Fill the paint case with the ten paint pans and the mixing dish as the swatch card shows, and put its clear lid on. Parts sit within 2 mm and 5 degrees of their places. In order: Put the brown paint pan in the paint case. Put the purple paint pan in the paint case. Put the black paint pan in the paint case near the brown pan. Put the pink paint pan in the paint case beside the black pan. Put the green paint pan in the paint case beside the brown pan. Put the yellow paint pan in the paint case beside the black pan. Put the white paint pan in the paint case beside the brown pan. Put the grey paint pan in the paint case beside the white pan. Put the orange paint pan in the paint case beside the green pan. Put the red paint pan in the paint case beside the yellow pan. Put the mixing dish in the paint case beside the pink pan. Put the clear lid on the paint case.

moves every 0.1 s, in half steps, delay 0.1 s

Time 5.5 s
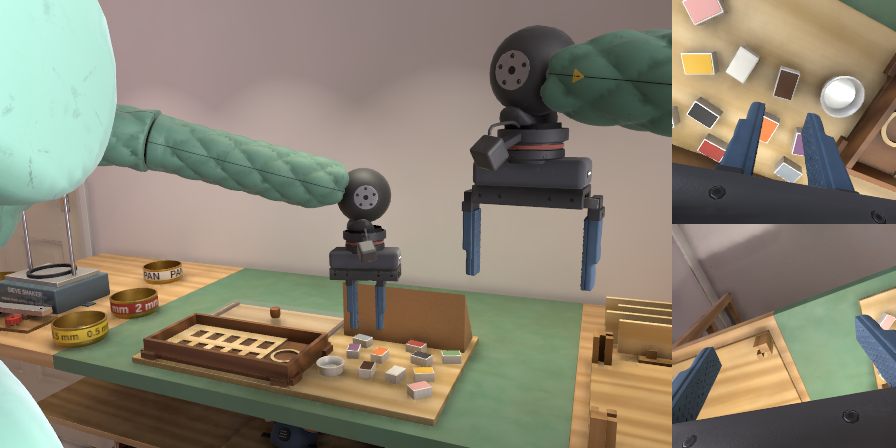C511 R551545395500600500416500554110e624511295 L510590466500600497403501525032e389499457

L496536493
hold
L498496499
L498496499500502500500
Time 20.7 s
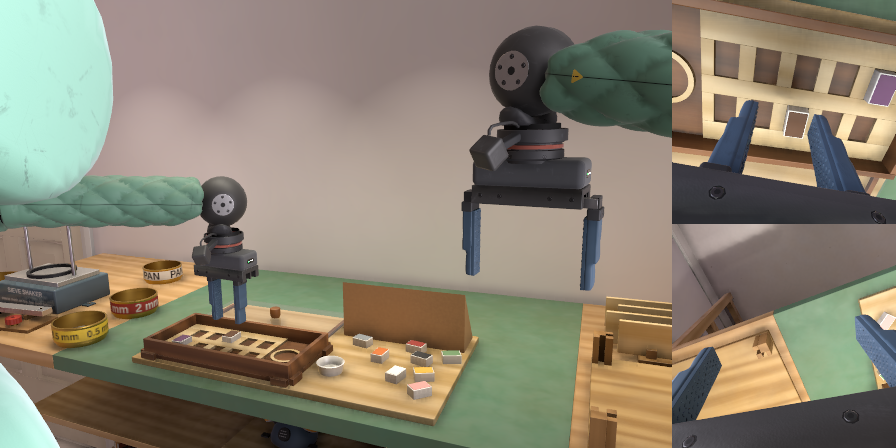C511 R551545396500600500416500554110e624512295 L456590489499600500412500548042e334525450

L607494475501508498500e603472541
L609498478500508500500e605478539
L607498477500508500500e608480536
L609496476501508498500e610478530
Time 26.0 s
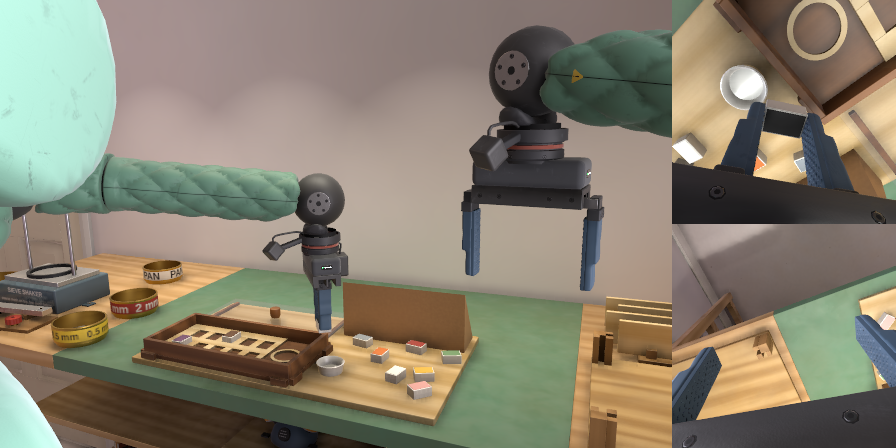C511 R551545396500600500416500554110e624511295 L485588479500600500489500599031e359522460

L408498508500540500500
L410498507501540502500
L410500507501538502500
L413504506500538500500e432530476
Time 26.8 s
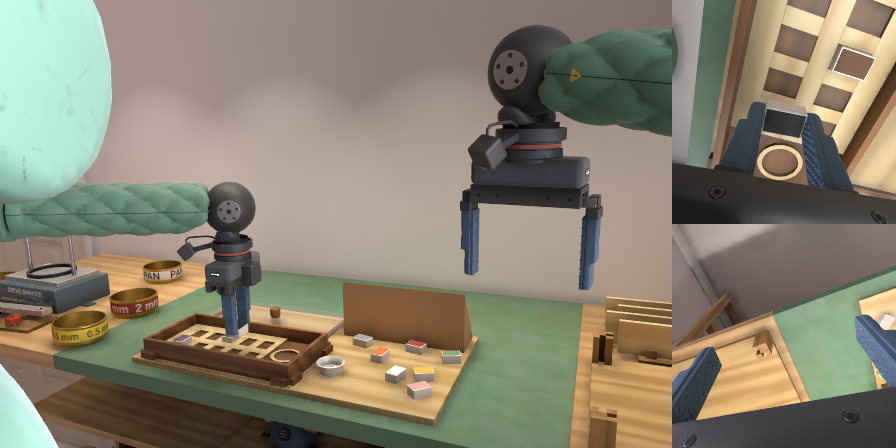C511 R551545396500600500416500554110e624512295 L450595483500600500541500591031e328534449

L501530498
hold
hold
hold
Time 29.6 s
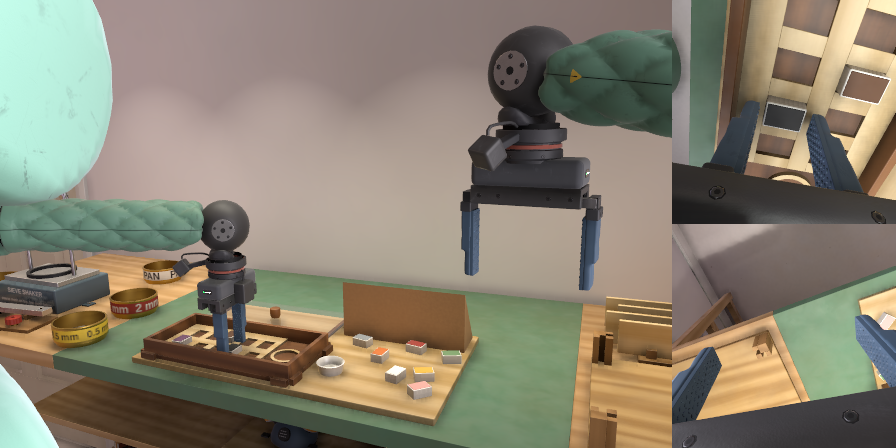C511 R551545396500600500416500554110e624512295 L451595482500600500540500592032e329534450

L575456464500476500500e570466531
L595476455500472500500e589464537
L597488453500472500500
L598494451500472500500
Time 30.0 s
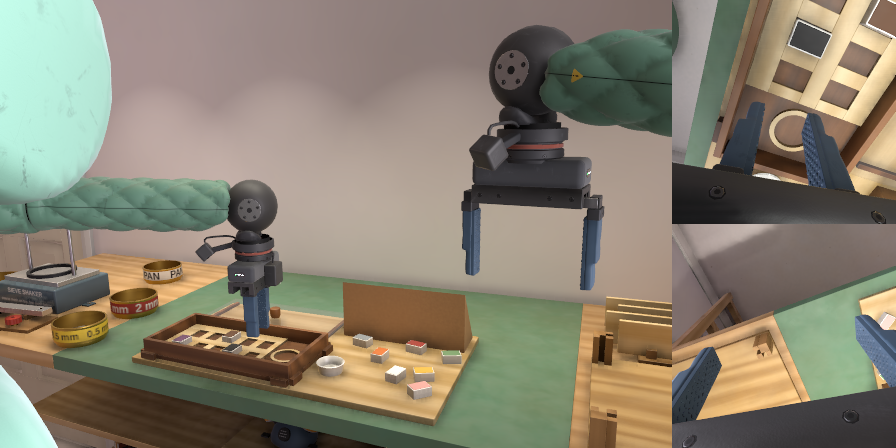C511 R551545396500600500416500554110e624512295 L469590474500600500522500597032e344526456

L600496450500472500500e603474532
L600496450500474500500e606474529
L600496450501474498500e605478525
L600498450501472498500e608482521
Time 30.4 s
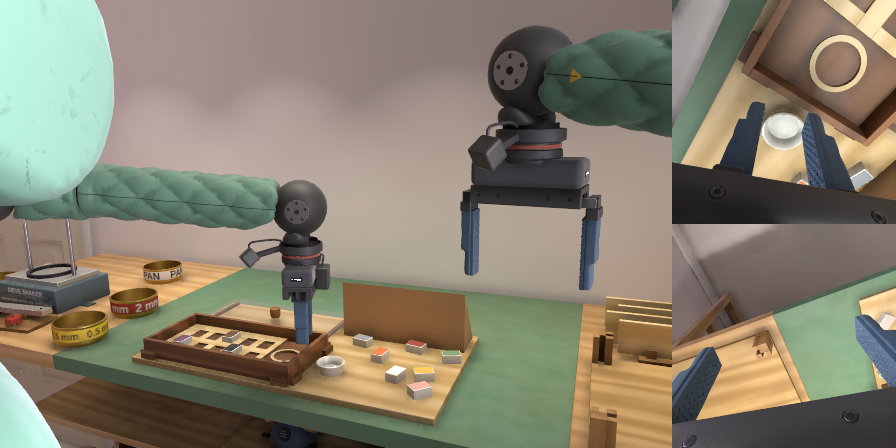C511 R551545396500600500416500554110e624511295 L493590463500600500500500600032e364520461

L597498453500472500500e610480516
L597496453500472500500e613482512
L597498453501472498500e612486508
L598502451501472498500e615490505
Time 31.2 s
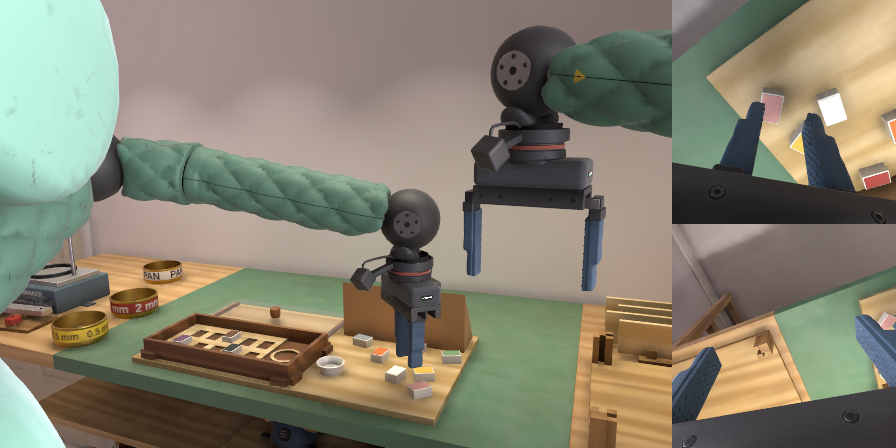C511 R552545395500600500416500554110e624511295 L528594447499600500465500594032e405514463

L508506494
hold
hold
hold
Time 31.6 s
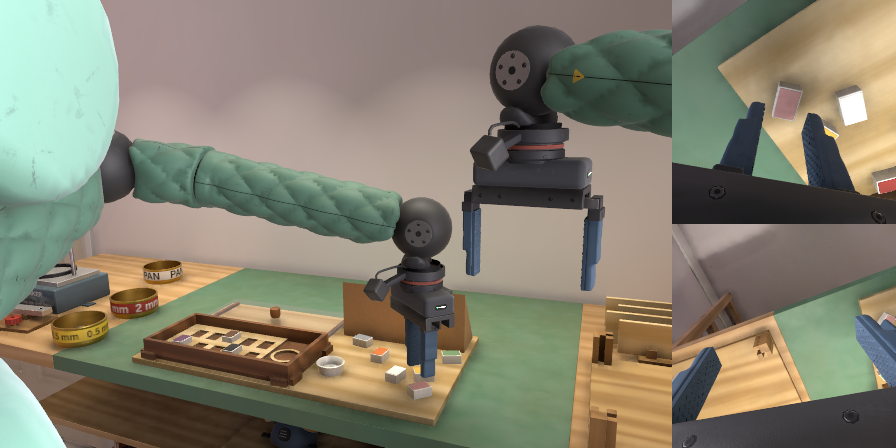C511 R551545395500600500416500554110e624511295 L530595446500600500464500593032e407514463

hold
hold
L496498501
hold
hold
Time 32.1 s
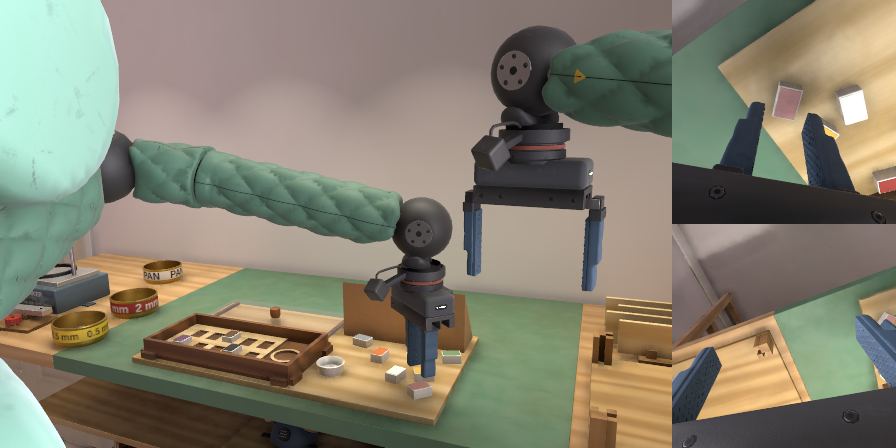C511 R552545395500600500416500554110e624512295 L529595446500600500464500593032e406514463

hold
L496518501
L496540501
L496542501
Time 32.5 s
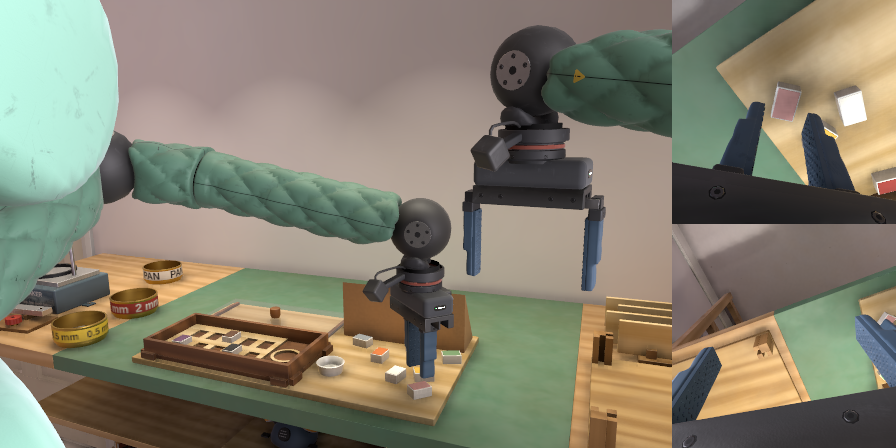C511 R552545395500600500416500554110e624512295 L529599447500600500464500593032e407516464

L498530499500500500484
L498512499
L496502501
L496498501
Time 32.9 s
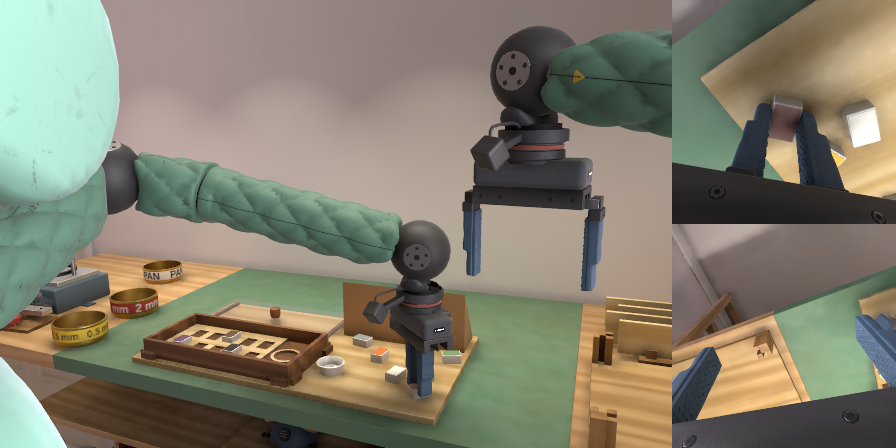C511 R552545395500600500416500554110e624511295 L529603447500600500464500593021e407519464

hold
L498498499500500500494
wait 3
L498466499501498498500e501488496
L491436504501494498500e492474491
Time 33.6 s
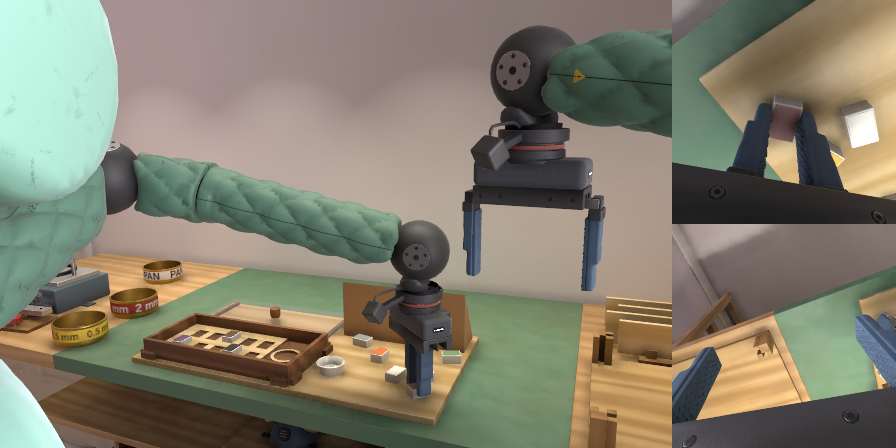C511 R552545395500600500416500554110e624512295 L529603447500600500463500593021e407517464

L463424514500486500500e462472493
L431438528500476500500e437484496
L411460541500470500500e415494498
L401480546500470500500e409506498
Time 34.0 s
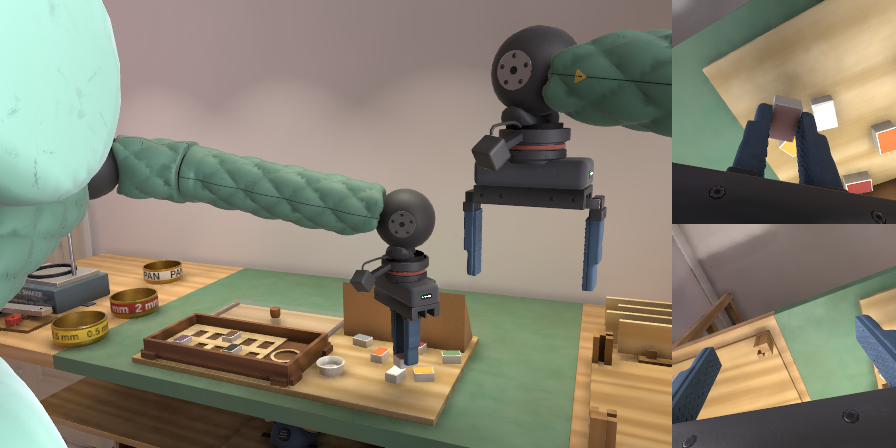C511 R551545395500600500416500554110e624512295 L517589452500600501449500586021e392512462

L397492545500470500500e407512498
L397496545500470500500e408516494
L398498543499472502500e411516491
L400498544499472502500e414522489
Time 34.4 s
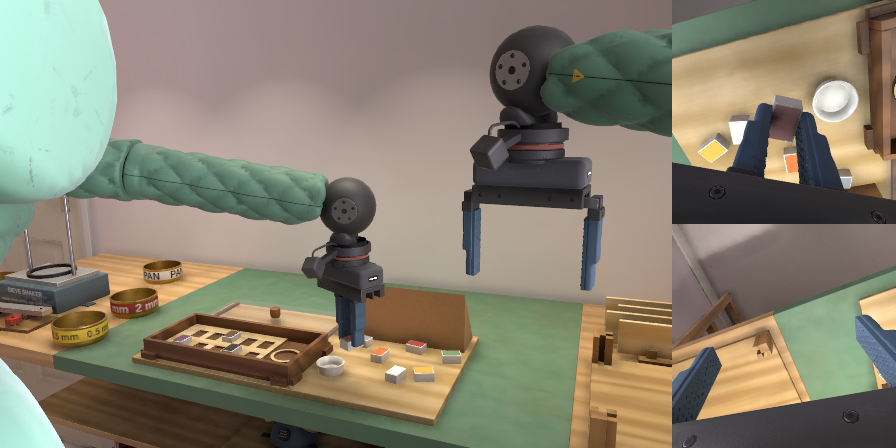C511 R551545395500600500416500554110e624512295 L498588461501600500434500575021e370514460

L399496545500470500500e413522485
L399498545500470500500e411524482
L400500544500470500500e416526480
L400504544499470502500e421528479
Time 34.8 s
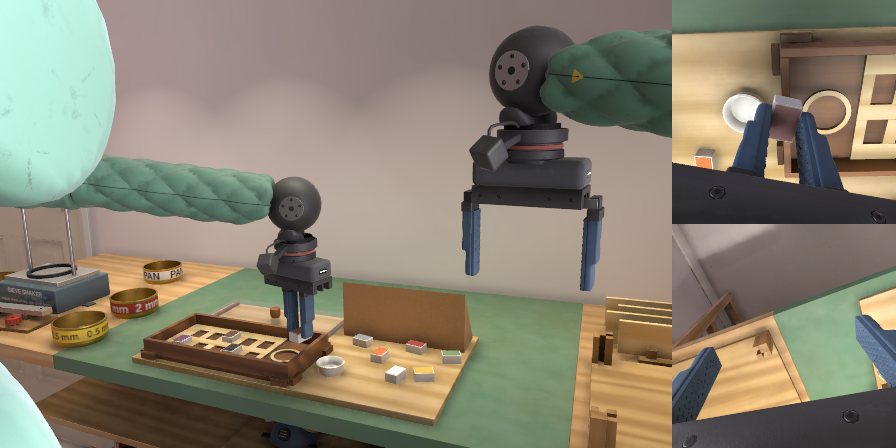C511 R551545396500600500416500554110e624511295 L477588470501600500420501559021e350518455

L407516541499472502500e428536481
L423530534502474501500e446532484
L453544519502484501500
L484544506
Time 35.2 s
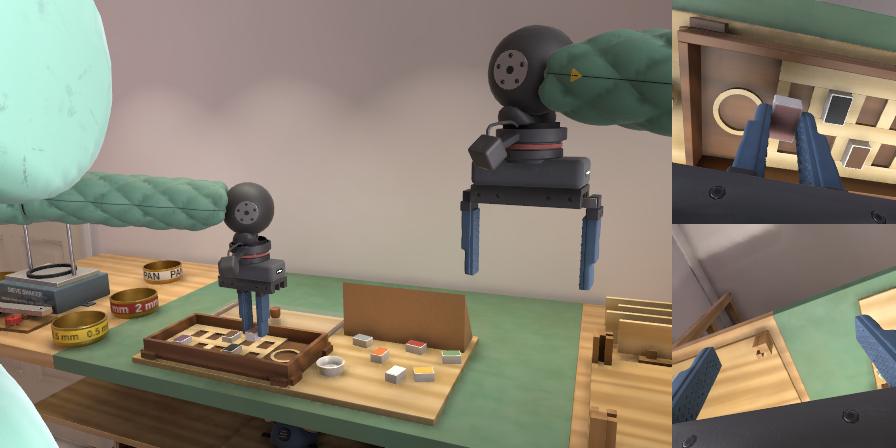C511 R551545396500600500416500554110e624512295 L459595479501600500409500542021e336525451

L501530498
L503508497
L501496496500500500500
hold
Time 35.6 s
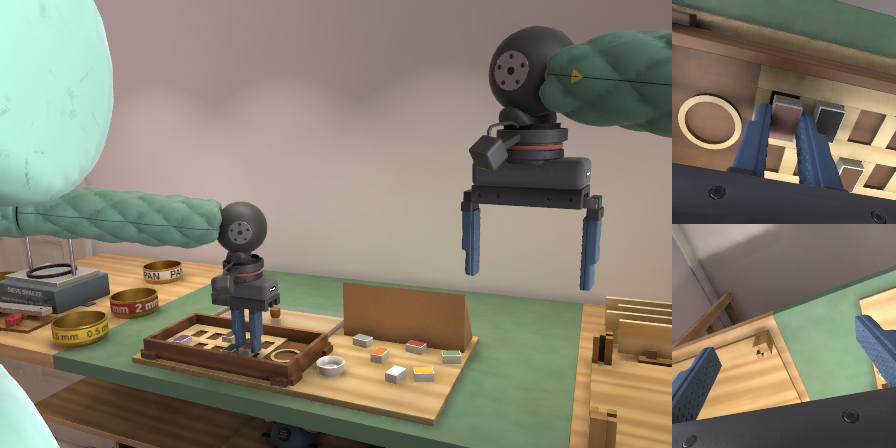C511 R551545396500600500416500554110e624512295 L459599479500600500409500542021e336526452

hold
hold
L503496497
hold
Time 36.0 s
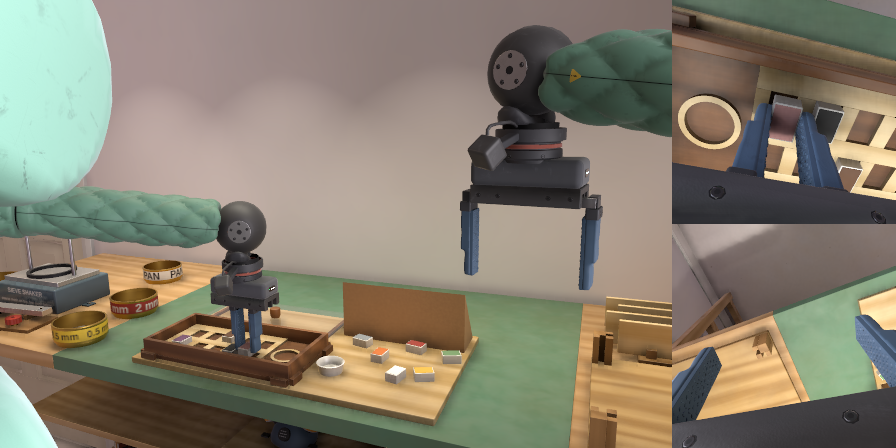C511 R551545396500600500416500554110e624512295 L459599479500600500409500542021e336526452

L503494497
hold
hold
hold
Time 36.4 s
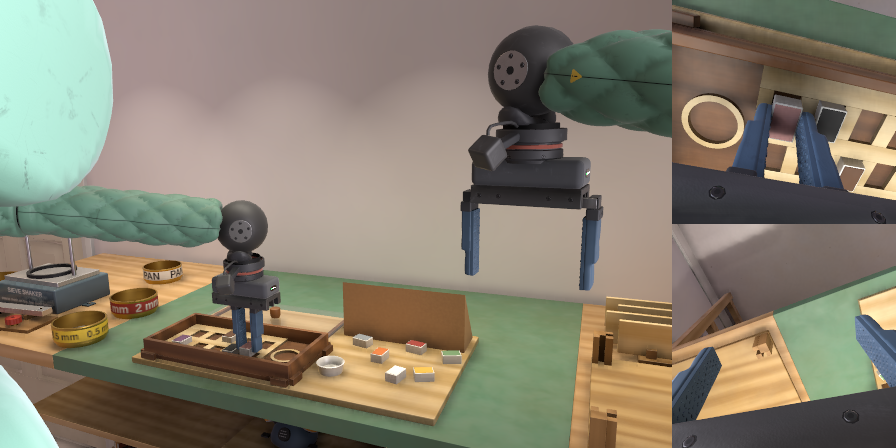C511 R551545396500600500416500554110e624512295 L459599479500600500409500542021e336526452

L501500498
L501504498
L501508496
L501510496
hold
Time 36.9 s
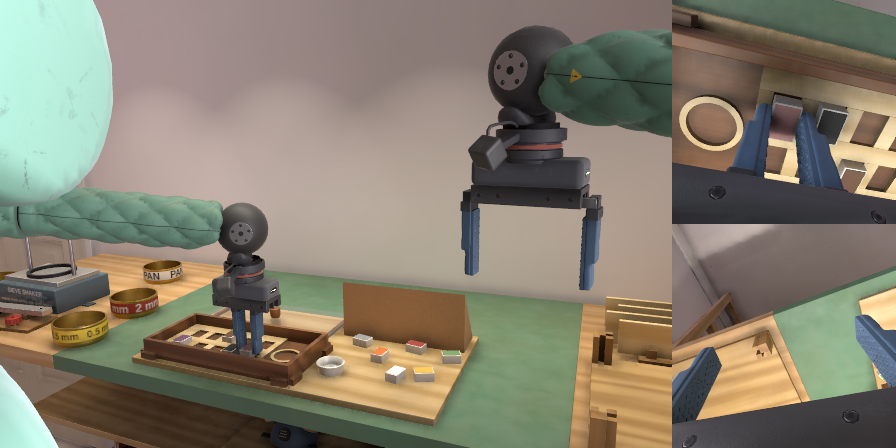C511 R551545396500600500416500554110e624512295 L459601479500600500409500542021e337527452

L501500498
hold
L499498498
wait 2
L501498498500498500510
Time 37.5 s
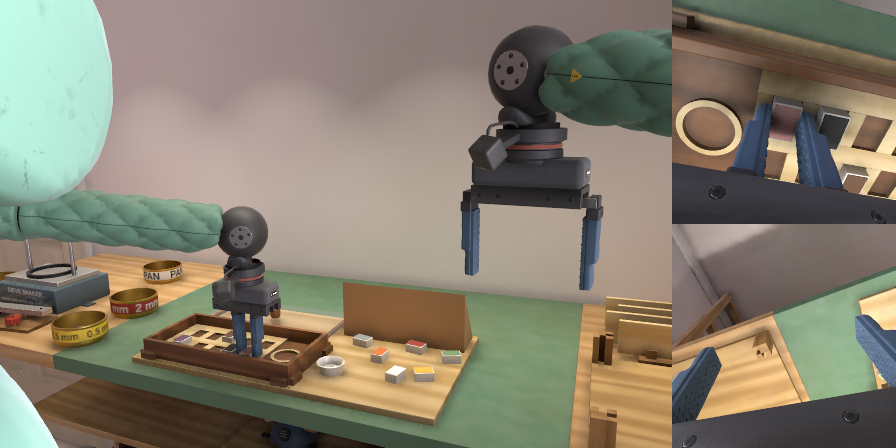C511 R551545396500600500416500554110e624512295 L459601479500600500409500542021e337527452

L501498498500498500506
hold
L501496496
L503478497
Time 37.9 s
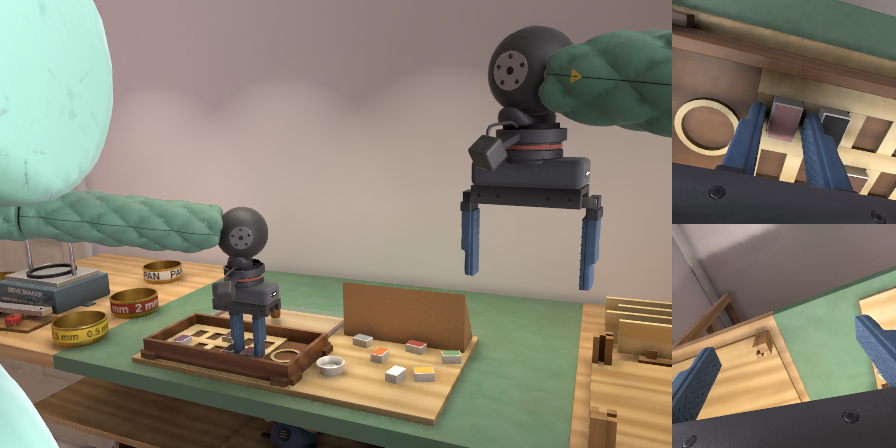C511 R551545396500600500416500554110e624512295 L459601479500600500409500541027e337527452

L505450497502500501500e512480501
L528436496504496499515e531468507
L564446494507490498500e565460519
L596468493507488498500e595462530
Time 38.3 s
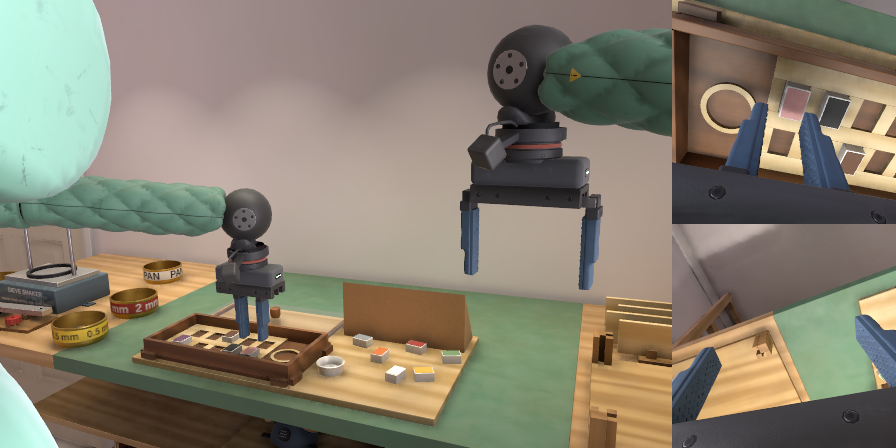C511 R551545395500600500416500554110e624512295 L468591478501600503407500537039e342521453

L610482495509488498500e611466533
L612492493509486498500e618470530
L611496491509486498500e619472527
L609496490509488496500e618482524
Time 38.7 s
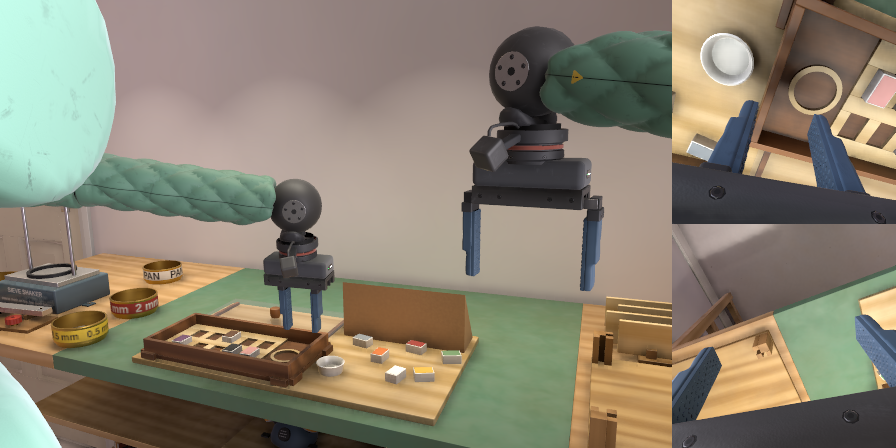C511 R551545396500600500416500554110e624512296 L492590477501600509404498528042e364513459

L607496492509488496500e615486519
L606496494509486496500e619488514
L610496493509486496500e624488509
L609496492507488496500e620492504
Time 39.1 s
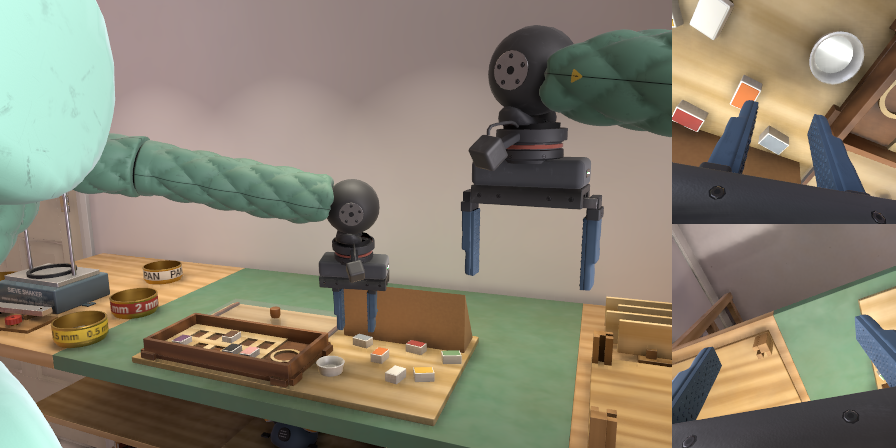C511 R552545396500600500416500554110e624511295 L515590476501599515402499518042e387509461

L609496492509488496500e621496500
L609498492509488498500e624500497
L608502494509486498500e625506493
L597512495509488496500e613512491
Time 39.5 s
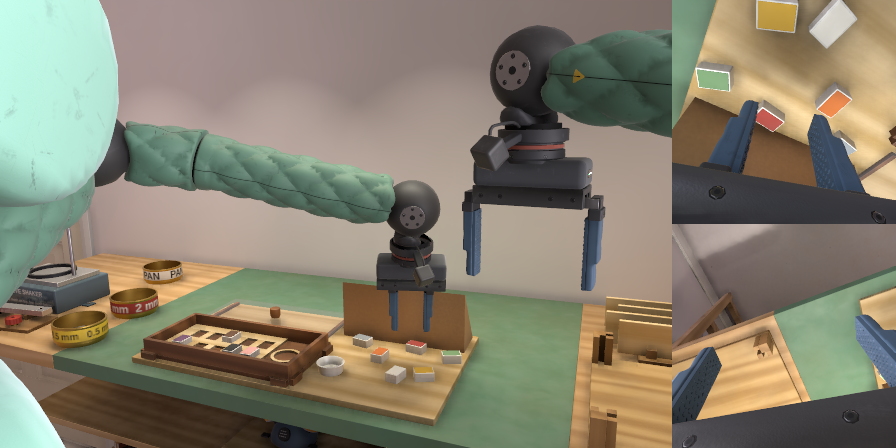C511 R552545395500600500416500554110e624511295 L535590475501598520400499510042e411507460

L576524495507490496500e594520492
L551524496505492497500
hold
hold
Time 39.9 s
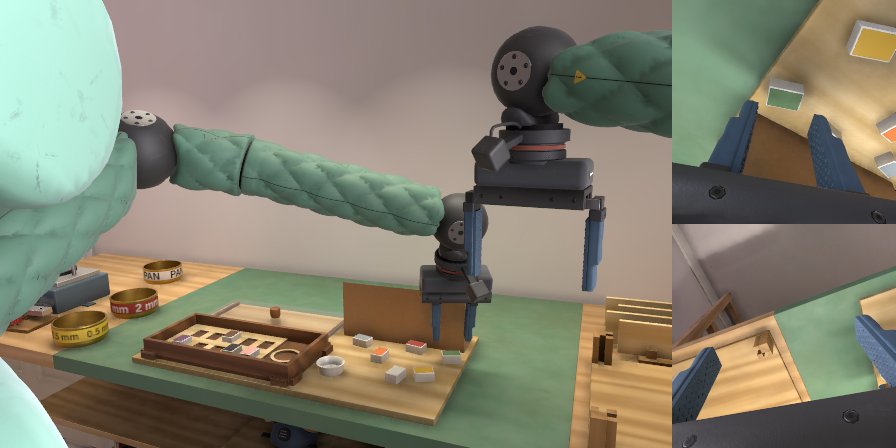C511 R552545395500600500416500554110e624512296 L547595475500597524400499504042e424509458

L496494501
hold
L498510499
L498530501
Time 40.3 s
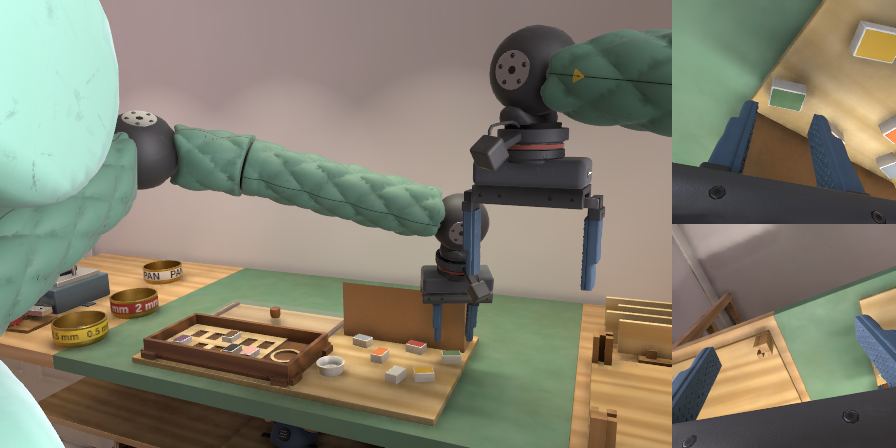C511 R552545395500600500416500554110e624512295 L547596475501597524400500504042e424509458

L497538503
L498534501
L496520499501500498484
L496508499
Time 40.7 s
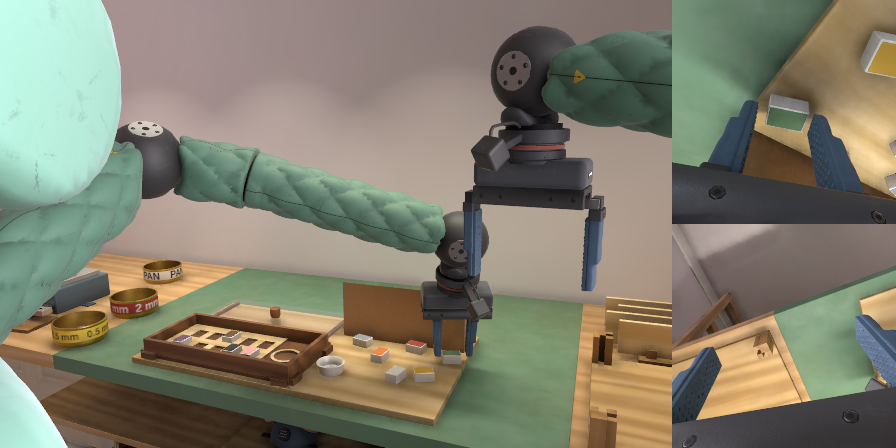C511 R552545396500600500416500554110e624512295 L547603475501597524400500504042e425513460

L496498501
hold
hold
L496496499500500500494
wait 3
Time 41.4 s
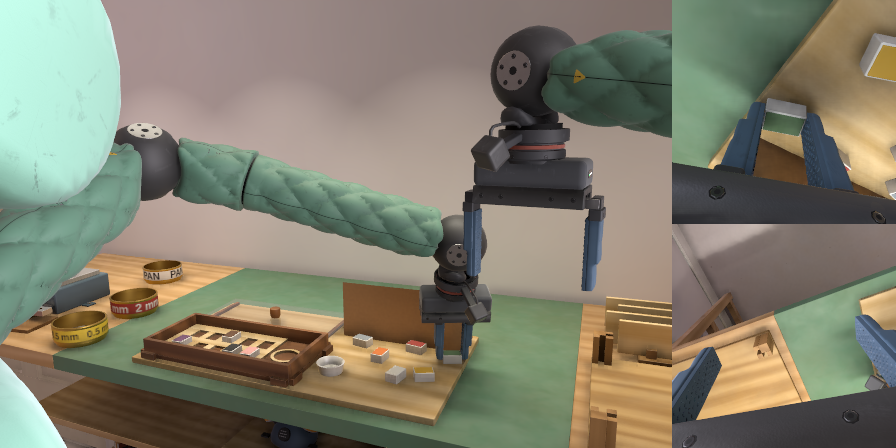C511 R552545395500600500416500554110e624512295 L547603475501597524400500504031e424513460

hold
hold
L496498501
L494498500
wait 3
L498466499500502500500e509492496
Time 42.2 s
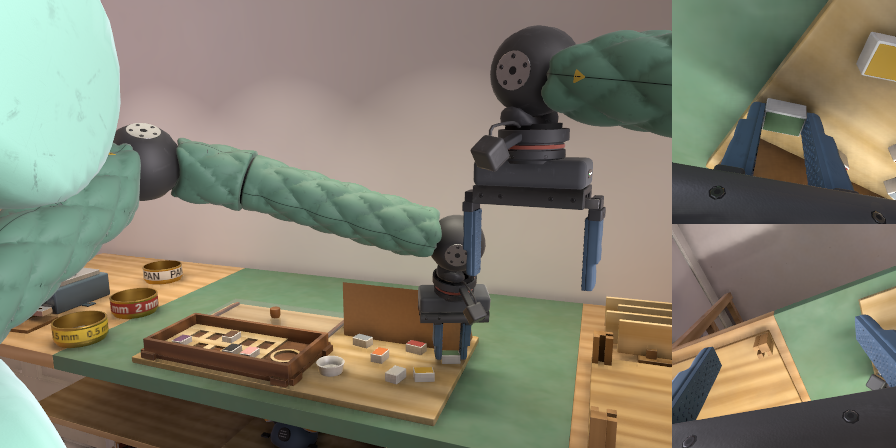C511 R552545395500600500416500554110e624512295 L546603475501597524400500504031e424513460

L494438500500508500500e498480493
L476426505500520500500e469482499
L455444510500530500500e448498508
L439458517500536500500e432504511
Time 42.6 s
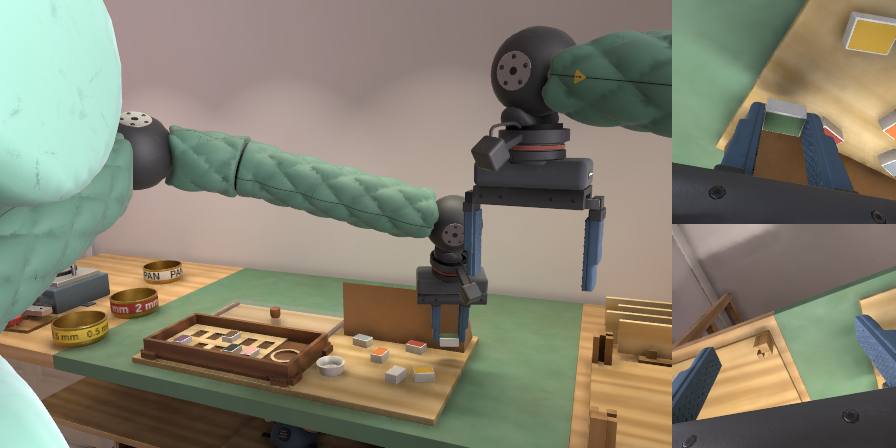C511 R552545395500600500416500554110e624511295 L542590477504597524402500517031e416508459

L430478519500538500500e425512514
L424488519500538500500e419518514
L424492519500538500500e419522512
L424496517500536500500
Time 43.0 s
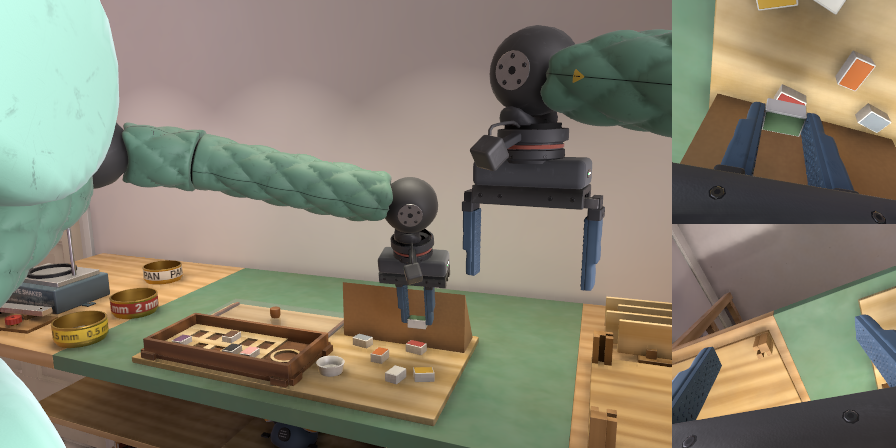C511 R552545395500600500416500554110e624512295 L529588480510597523409500541031e397509461

L424496519500536500500
L424498519499538502500
L424498519499538502500e427528501
L422498519500538500500e423530498
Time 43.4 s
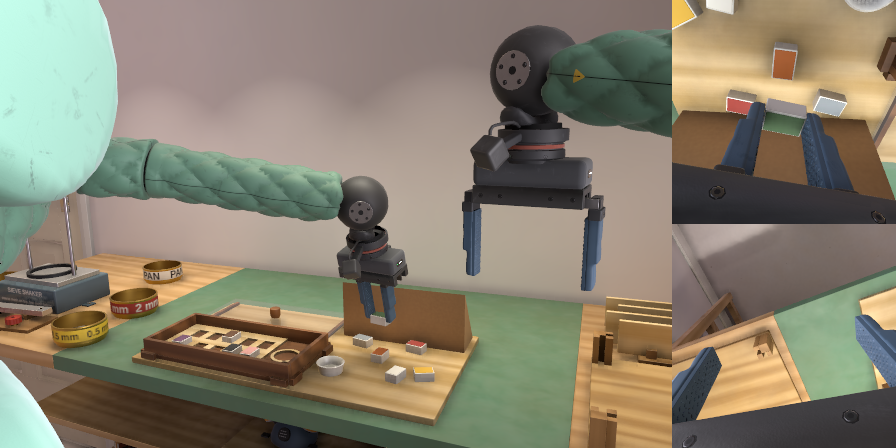C511 R551545395500600500416500554110e624512295 L513587484515597519423500564031e378514462

L424496517500536500500e424532496
L424498517500538500500e429532494
L424496517500538500500e431534492
L424496517499538502500e434532491
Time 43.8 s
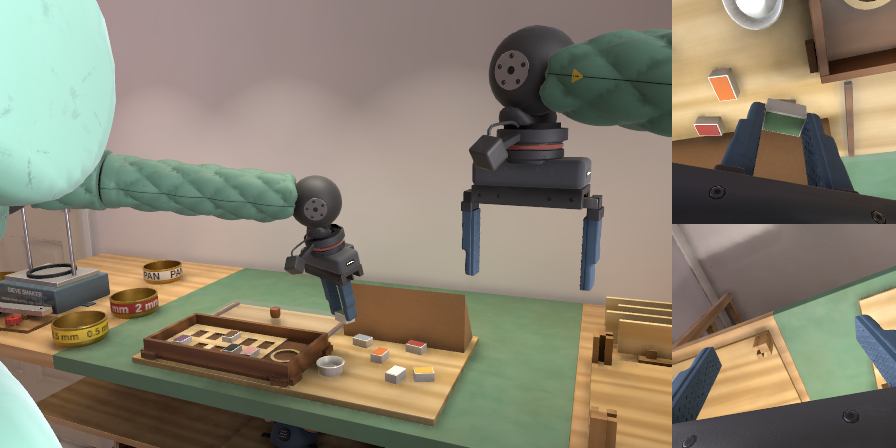C511 R551545396500600500416500554110e624512295 L497587488520597514444500583031e359520459

L424498517499536502500e439530488
L424498517500536500500e439532486
L425496515500536500500e442532485
L424496517500538500500e446530484
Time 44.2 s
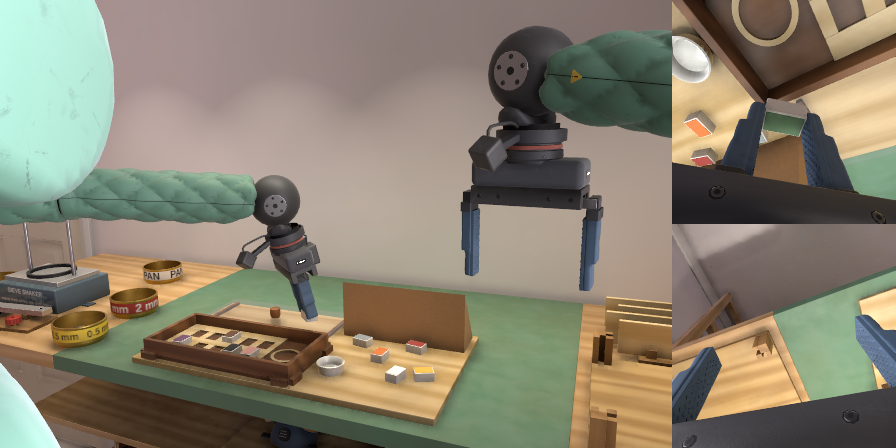C511 R551545396500600500416500554110e624512295 L479587493523597507471500596031e344526455

L425496515500538500500e451528483
L427496516500536500500e456530485
L425496515499536502500e457526483
L422498517499538502500e458522481
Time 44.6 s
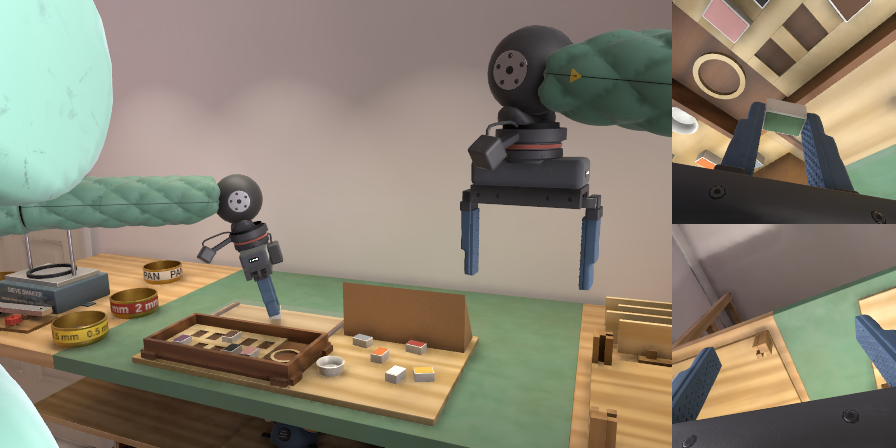C511 R551545396500600500416500554110e624512295 L463587497525597500498500600031e331532450

L424498517502538501500
L424500517502538501500
L425506515500538500500
L429518515499538502500
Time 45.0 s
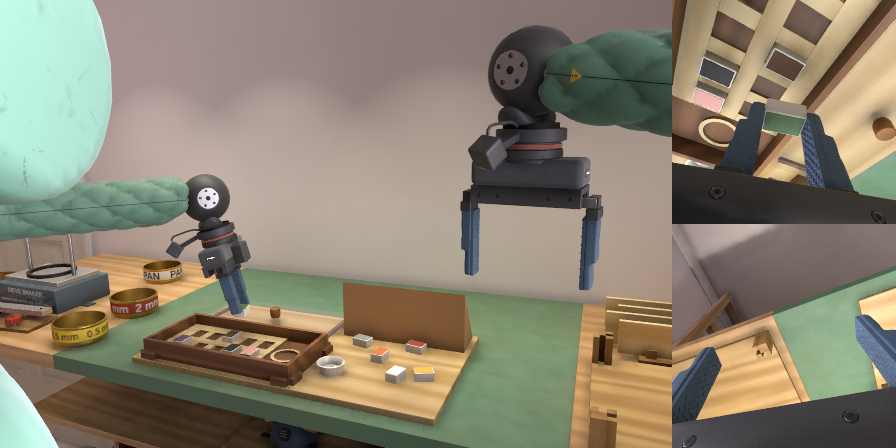C511 R551545396500600500416500554110e624512295 L446588501524597494526500596031e321538445

L440530512499534502500
L465540506500522500500e496512499
L487544500
L501528498
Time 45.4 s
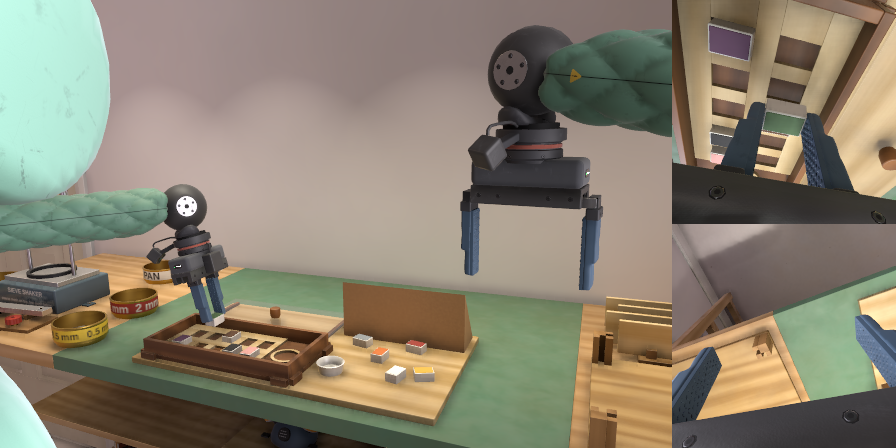C511 R551545396500600500416500554110e624512295 L438597503522597490542500591031e317541443

L501508496
hold
hold
hold
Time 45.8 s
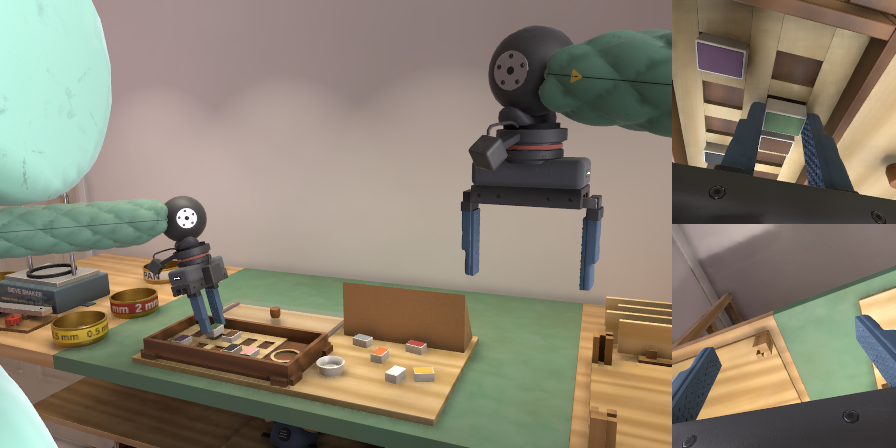C511 R551545396500600500416500554110e624512295 L438598503522597490541500591031e317542443

hold
L503496497
hold
L503496497
hold
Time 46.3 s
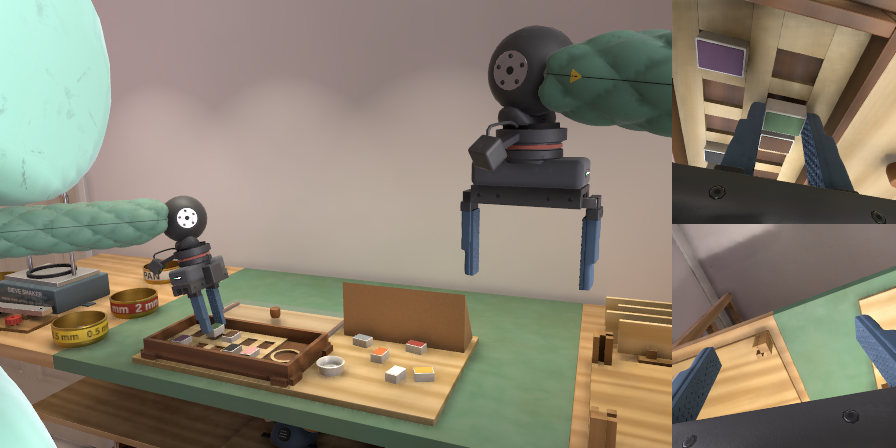C511 R551545396500600500416500554110e624512295 L438598503522597490541500591031e317542443

hold
hold
L499500498
L499502498
L501506496
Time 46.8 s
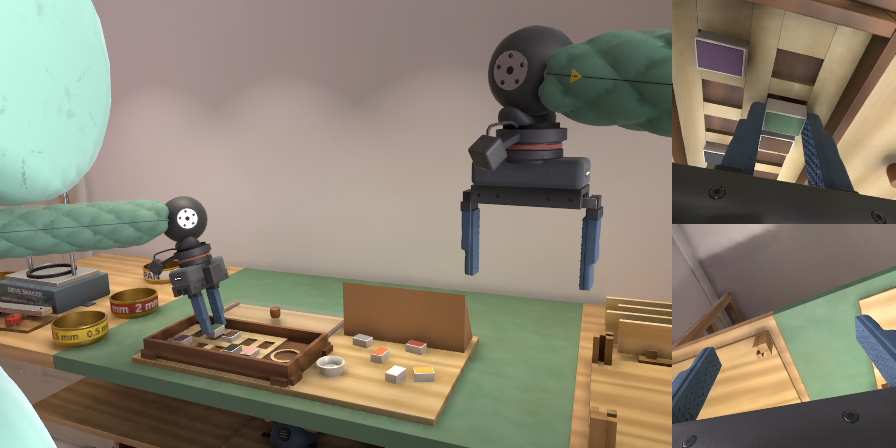C511 R551545396500600500416500554110e624512295 L438599503522597490541500591031e317542443

L501510496
hold
L501502498
hold
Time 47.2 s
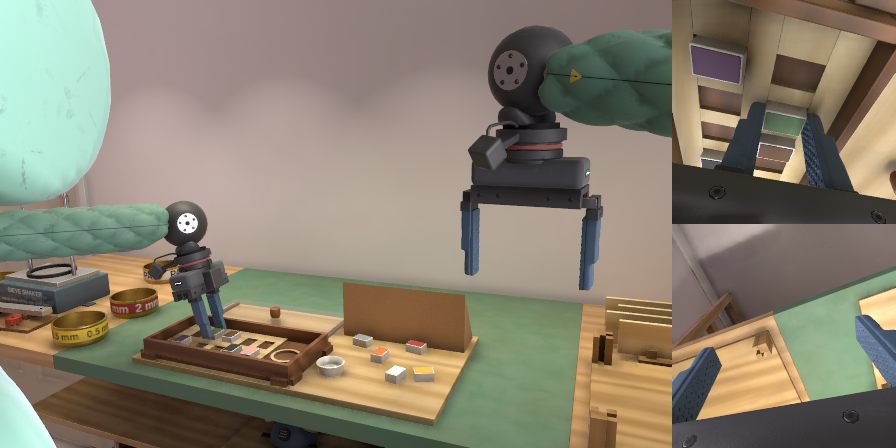C511 R551545396500600500416500554110e624512295 L438601503522597490541500591031e317543443

hold
L501496498500500500510
L501496498500500500509
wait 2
L504480495
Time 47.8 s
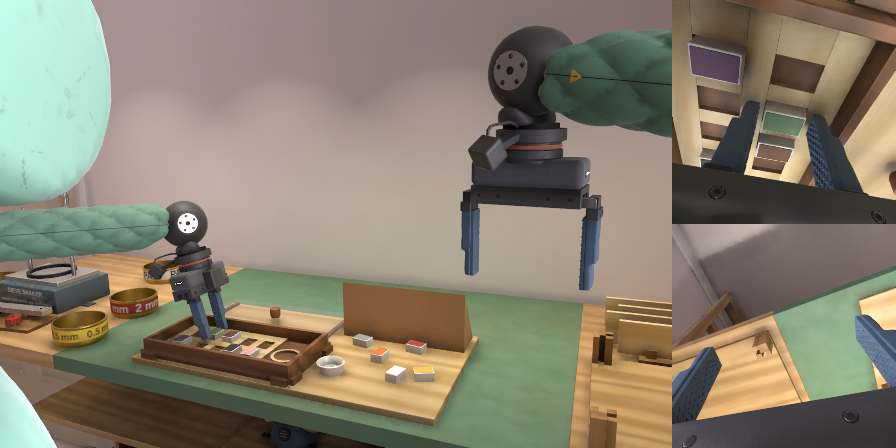C511 R551545396500600500416500554110e624512295 L438601503522597490541500591040e317543443

L506448493501498502500
L530436484501494504492
L565448469503490505500e552464530
L592472456502488507500e572460540
